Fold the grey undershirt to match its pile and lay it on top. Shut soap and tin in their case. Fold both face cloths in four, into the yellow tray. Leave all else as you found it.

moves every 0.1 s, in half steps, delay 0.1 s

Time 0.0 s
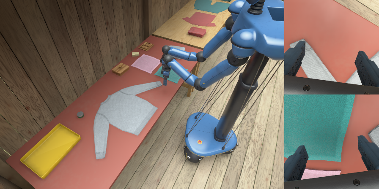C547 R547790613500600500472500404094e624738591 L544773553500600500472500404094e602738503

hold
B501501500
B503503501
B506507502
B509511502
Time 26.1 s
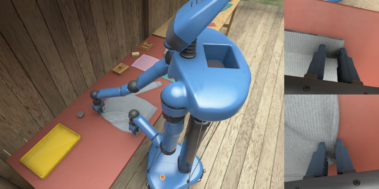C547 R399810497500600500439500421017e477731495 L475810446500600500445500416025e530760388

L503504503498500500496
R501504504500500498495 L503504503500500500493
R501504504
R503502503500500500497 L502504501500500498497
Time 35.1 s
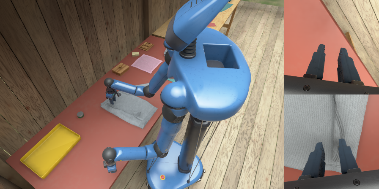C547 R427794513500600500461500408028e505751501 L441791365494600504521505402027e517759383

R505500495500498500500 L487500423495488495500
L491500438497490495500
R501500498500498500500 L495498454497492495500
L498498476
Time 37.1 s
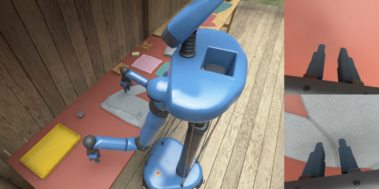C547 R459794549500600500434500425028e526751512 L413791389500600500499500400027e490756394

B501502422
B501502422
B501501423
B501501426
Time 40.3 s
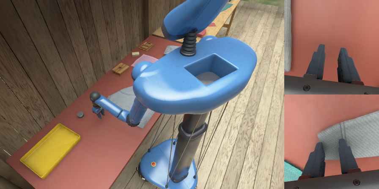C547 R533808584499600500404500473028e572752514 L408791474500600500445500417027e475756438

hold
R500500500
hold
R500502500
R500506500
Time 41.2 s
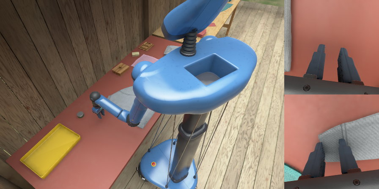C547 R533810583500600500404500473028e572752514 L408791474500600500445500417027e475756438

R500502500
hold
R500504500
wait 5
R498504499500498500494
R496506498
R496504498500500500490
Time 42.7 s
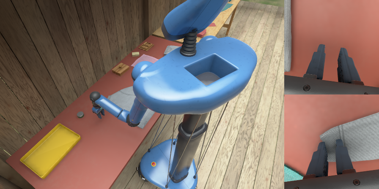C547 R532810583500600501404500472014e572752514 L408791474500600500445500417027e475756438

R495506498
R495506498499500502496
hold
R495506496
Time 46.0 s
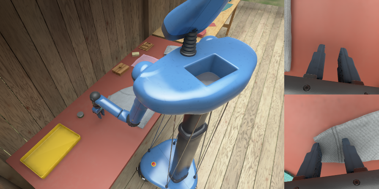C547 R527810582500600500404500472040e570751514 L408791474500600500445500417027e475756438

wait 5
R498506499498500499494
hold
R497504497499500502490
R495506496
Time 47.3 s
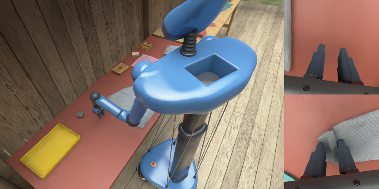C547 R526810582500600500404500473024e569751515 L408791474500600500445500417027e475756438

R497506497500500500495
R495506496
R495506496499500502495
R495506496
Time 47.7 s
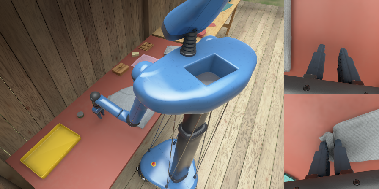C547 R525810582500600500404500473014e569751515 L408791474500600500445500417027e475756438

R497506497498500499497
R497506497
R497506497
R495506496
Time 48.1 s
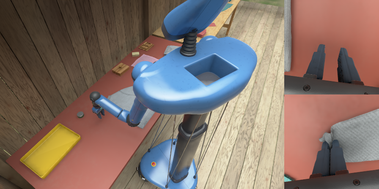C547 R524810581500600500404500473006e568751515 L408791474500600500445500417027e475756438

hold
hold
hold
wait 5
R497494492501496503500
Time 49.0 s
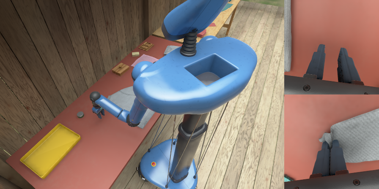C547 R524810581500600500404500473006e568751515 L408791474500600500445500417027e475756438

R492486483501492503500
R490476474502488505495
R488464468504484506500
R486458463504482506500
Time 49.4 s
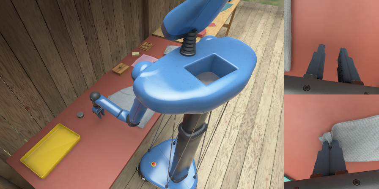C547 R522806577497600501406498466005e569752512 L408791474500600500445500417027e475756438

R482456461504480506500
R483458460506478507500
R483458460506478507500
R481460459504480506500
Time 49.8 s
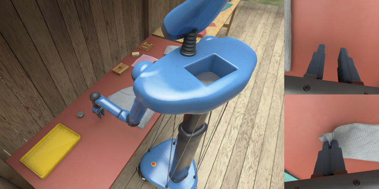C547 R518796568492600505413495451003e571755505 L408791474500600500445500417027e475756438

R481460459504480506500
R482460457505478504500
R481462454505478504500
R481464454504478506500
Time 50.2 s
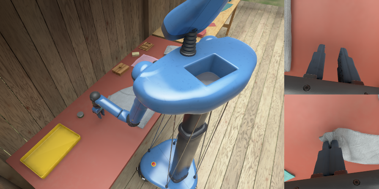C547 R514787559487599507422494438003e573756500 L408791474500600500445500417027e475756438

R481466454506476507500
R480468452505476504500
R478470451505476504500
R476476450505474504500
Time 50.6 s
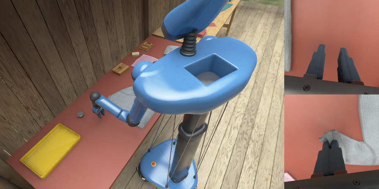C547 R509780548482598508434494425003e574757496 L408791474500600500445500417027e475756438

R477480448504474502500
R476484446504472502500
R477488444504472502500
R477494444502472501500
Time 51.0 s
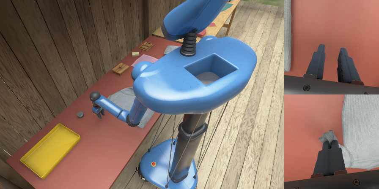C547 R504776537478597508451496413003e574758493 L408791474500600500445500417027e475756438

R475500443502472501500
R474506445500472500500
R476512446500472500500
R478516446501472498500
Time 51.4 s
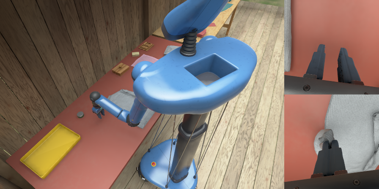C547 R498776524477597504471497404003e574758490 L408791474500600500445500417027e475756438

R478520446499474497500
R479524449496474498500
R478528451496474498500
R480530452496476498500
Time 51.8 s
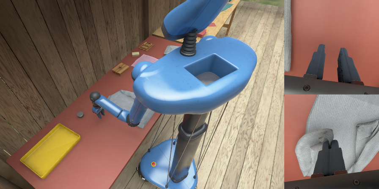C547 R494781513479598499491497400003e574758488 L408791474500600500445500417027e475756438

R479532454496476498500
R481534454496476498500
R481536454496478498500
R483538455495478498500
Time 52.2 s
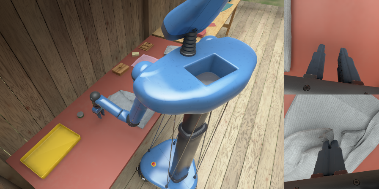C547 R489789502481598493509494401003e573758487 L408791474500600500445500417027e475756438

R482538457494478499500
R481538459494478499500
R481538459494478499500
R482536461494480499500
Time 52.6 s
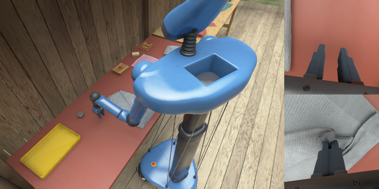C547 R485798493484598486526490404003e571758486 L408791474500600500445500417027e475756438

R486534463494482499500
R489528471496486500500
R491520481497490501500
R496508489497494501500
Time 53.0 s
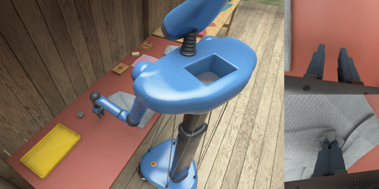C547 R482805485487597480537486408003e568757485 L408791474500600500445500417027e475756438

hold
R500500500
hold
R500500500500500500510
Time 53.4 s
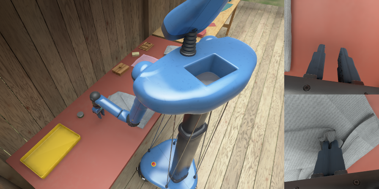C547 R481806485487597479539486409003e568757485 L408791474500600500445500417027e475756438

R501500498500500500508
R502500496499500502522
R502498495
R504494495497502501518
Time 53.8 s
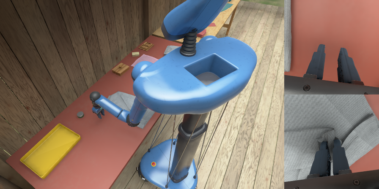C547 R481806484486597479539486409011e568757485 L408791474500600500445500417027e475756438

R505478493498506499500
R506462492499512497500
R510458493498518495500
R512464497499522493500
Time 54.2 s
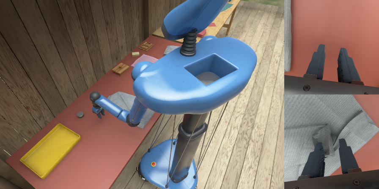C547 R483800483486597479533484407029e569757485 L408791474500600500445500417027e475756438

R518472504501524492500
R523478512504524491500
R527484518505524489500
R528488521507524490500
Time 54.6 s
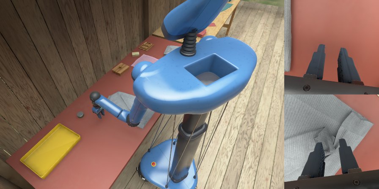C547 R487794484488598483514484402029e570758484 L408791474500600500445500417027e475756438

R524494519506520492500
R517496516505516493500
R509498510504508495500
R503500503
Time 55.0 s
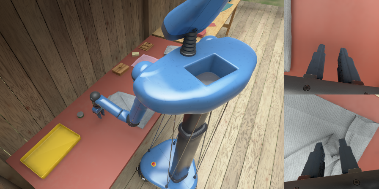C547 R492793488492599488499488401029e572758484 L408791474500600500445500417027e475756438

R500500500500500500500
hold
R502500501 L501500503
R507500505501504498500 L506500516
R511500509502508496500 L512498532500498500500
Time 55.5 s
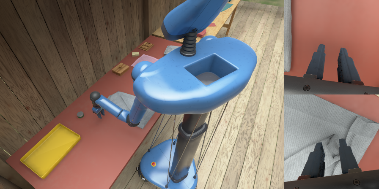C547 R492793489492599489499488401029e572758484 L408791474500600500445500416027e475756438

R518500514502512496500 L518498549
R525502518503514497500 L522500564500498500500
R529504519504516495500 L526500575500496500500
R528504521504518495500 L529500578500496500500
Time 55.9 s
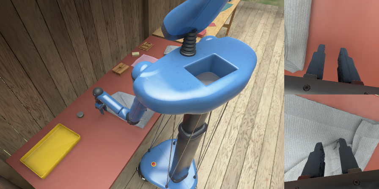C547 R496793492494599491489491401029e575758484 L412791486500600500446500416027e475756442

R526504520504520495500 L528500580500496500500
R524504519504518495500 L528500580502496501500
R524506519504516495500 L528500580502496501500
R525508518502516496500 L529500578500496500500
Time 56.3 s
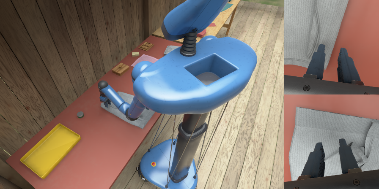C547 R502794496497600495475494403029e578759484 L418791504500600500449500414027e473754449

R525508518502518496500 L529500578500496500500
R523508517503518497500 L528502580502496501500
R523510517503518497500 L530504581502494501500
R523512517503518497500 L533508584501494498500
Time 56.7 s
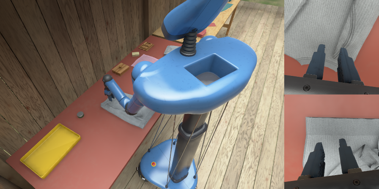C547 R507796500498600497462497408029e582759484 L425792522499600499452499412027e472750459

R523514517503518499500 L533512584501494498500
R523518517503518499500 L531516584502494501500
R520520515503516499500 L529520578502494501500
R516522509501512498500 L528524571
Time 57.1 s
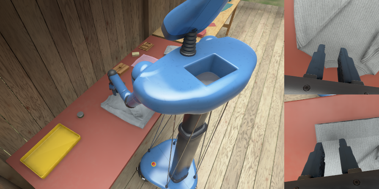C547 R512800504499600499449499414029e587760483 L432795541500600499456499410027e471744470

R508524506501506498500 L522532558
R504524502 L515538544
R500520500 L510540531
R500516500 L507534518
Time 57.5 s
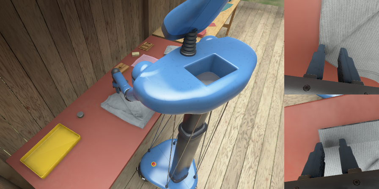C547 R514805505500600500446500416029e589760482 L436802553500600499457499410027e471738480

L503520508
R501502498500502500500
hold
L500500500500498500500
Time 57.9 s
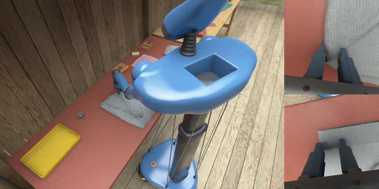C547 R514807505500600500445500416029e589760482 L437806554500600500457500410027e471735483

L500500500
hold
R500500500
R500506500 L500508500
R502512501 L500518500
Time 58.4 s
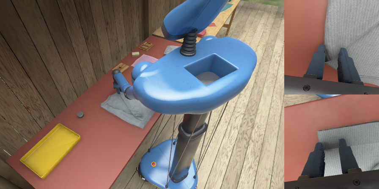C547 R514807505500600500445500416029e589760482 L437806554500600500458500409027e471735483

L501520498
R500504500 L501516498
R500502500 L500510500
L501506498
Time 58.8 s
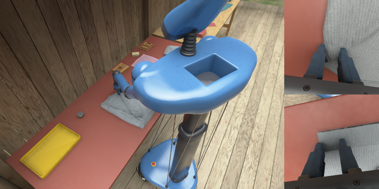C547 R514808505500600500445500416029e590760482 L437810554500600500458500409027e470734484

R499502502
hold
hold
R500502500
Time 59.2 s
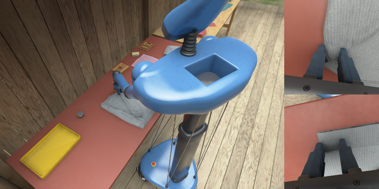C547 R514809505500600500445500416029e590760482 L437810554500600500458500409027e470734484

hold
R500502500
hold
hold
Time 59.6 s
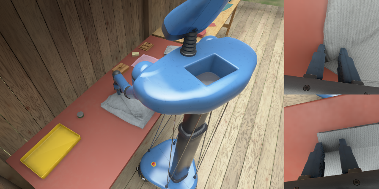C547 R514809505500600500445500416029e590760482 L437810554500600500458500409027e470734484

hold
hold
R500502500
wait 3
R499502502
hold
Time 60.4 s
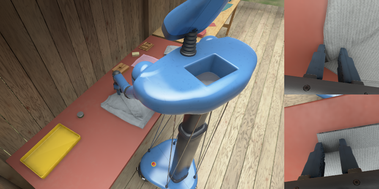C547 R514810505500600500445500416029e590760482 L437810554500600500458500409027e470734484

hold
R498500499
hold
hold
hold
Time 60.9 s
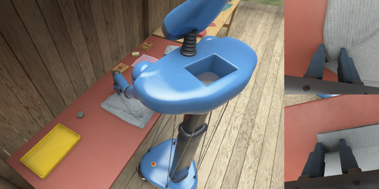C547 R514810505500600500445500416029e590760482 L437810554500600500458500409027e470734484

R500500500500500500496 L501506498500500500497
R498502499 L499506497
R497502497500500500490 L498506495500500500492
R497502497500500500490
R499502497500500500497 L500506496500500500497
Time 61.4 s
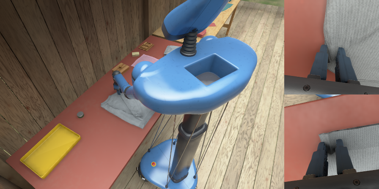C547 R514810505500600500445500416019e590760482 L436810554500600500458500409019e470735484

R499502497 L498508495
R497504497500500500496 L498506495500500500495
L499506493
R497502497500498500496 L498508495498500499496
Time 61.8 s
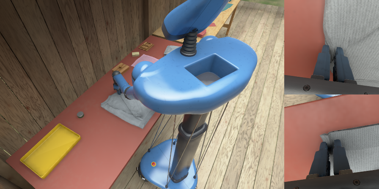C547 R513810504500600500445500416012e590760482 L436810553500600501458500409013e470735483

L498506495
R497504497500500500497 L498506495500500500497
L498508495
R497502497 L499508493
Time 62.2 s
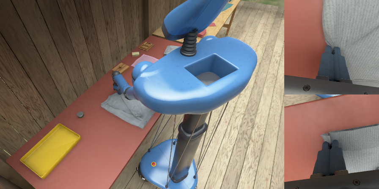C547 R513810504500600500445500416005e590760482 L436810553500600501458500409003e470736482

R497504497
L498506495
R498502499498500499490
L500508496
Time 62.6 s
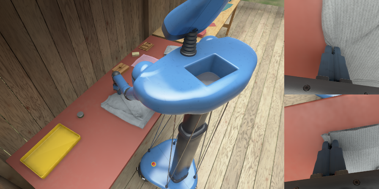C547 R513810503500600500445500416004e589760482 L436810553500600501458501409003e470736482

R498504499
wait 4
R500496500 L498500495
R498490499501500498500 L498494495497502501500
R497482497 L496484494497504501500
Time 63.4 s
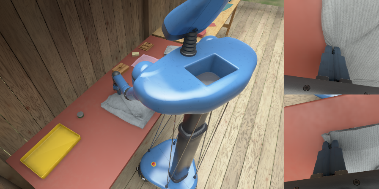C547 R513810503500600499445499416004e589760482 L436809552500600501458500409003e470736481

R498474495 L496476494498504499500
R497472492 L494472493498504499500
R494474489502500501500 L493472490500504500500
R489474484501500503500 L490474487504506500500
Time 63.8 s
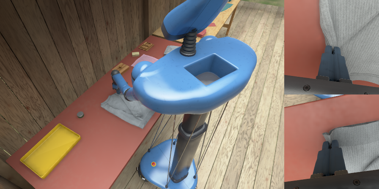C547 R512805502500600500445500416004e588760482 L435805551500600499455499411003e470737481

R489476480500500504500 L488476484509506500500
R486482476500498504500 L486480478509506500500
R487488475500500504500 L484486477510506498500
R485494476498500504500 L485496476511506496500
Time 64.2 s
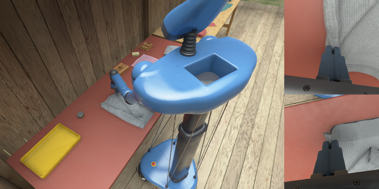C547 R509800498498600501446499416004e587760482 L432800547500600504451504413003e471741475

R485502476497500503500 L485502476509508495500
R485508476494500504500 L483506475509506495500
R485510476494500504500 L483508475509504495500
R486512476492500503500 L485512476509504495500
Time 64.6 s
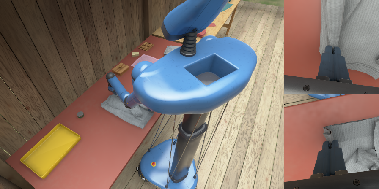C547 R506800492495600498446496416004e586760482 L428800542504599511447512416003e470745468

R487514479492500503500 L486514478508502497500
R489516484493500501500 L488518482506500496500
R490518487494500499500 L491520485506500496500
R493516490496500500500 L494518489
